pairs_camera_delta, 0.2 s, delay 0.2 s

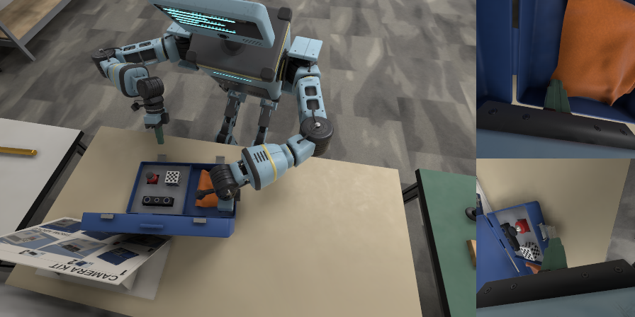R -310 -71 907, 0 87 50, 6 -50 87, 0. L -33 167 828, 4 51 86, 6 -86 50, 0. Base. Camera 823, -3 -49 -87

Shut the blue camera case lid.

R: position x=+0 y=+0 z=+0 | L: position x=-3 y=-40 z=-51 rotation rx=-1.7 ry=-0.1 rz=+0.1 grip=+15 | base forward=+0 left=+0 turn_left=+0.0
